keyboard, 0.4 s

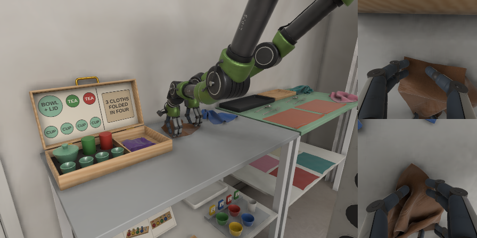R 76 419 1150, 10 99 -14, 61 -17 -78, 32, tips 0 -25 145, 12 24 146, -12 24 146. L -35 422 1032, 1 100 -2, -56 2 83, 33, tips 0 25 145, 12 -25 147, -12 -25 146. Base. Camera 1290, 0 32 95, 100 1 0

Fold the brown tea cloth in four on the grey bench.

R> d30 r1 w6 z3 thumb 0 -1 0
